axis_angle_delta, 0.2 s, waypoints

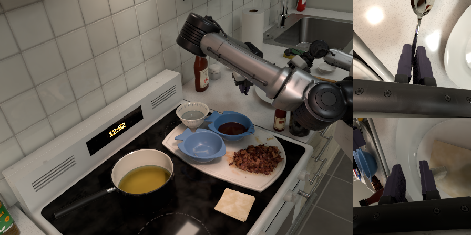R 543 114 985, -10 76 -65, 43 -55 -71, 25. L 499 301 999, 28 3 -96, 9 -100 0, 7. Base. Camera -595 606 1677, 81 -1 -58, -9 -99 -10

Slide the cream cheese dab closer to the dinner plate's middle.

right position: 0.0 0.0 0.0
left position: 0.4 0.6 -0.3; rotation: 0.03 -0.04 1.00 9.5; gripper: 0.0
base: 0.0 0.0 0.0
